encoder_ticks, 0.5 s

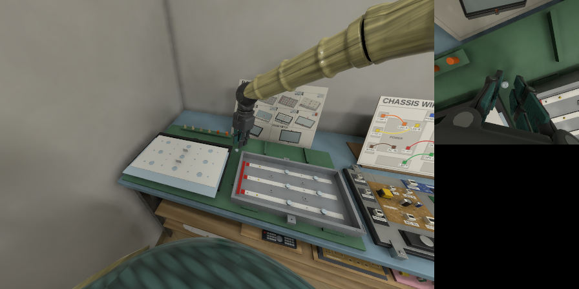R joints 134 -4 50 98 -39 -54 91, 635 207 68, 0 1 -100, -41 -91 0, 24. Torso joints 486. Base. Head 30 42. Camera 122 41 521, 64 37 -67, 50 -87 0
3574,2006,2617,3159,1599,1433,3086,24,486,0,0,2048,2388,2526

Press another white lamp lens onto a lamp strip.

3551,1993,2600,3167,1581,1467,3097,24,487,0,0,2048,2388,2526
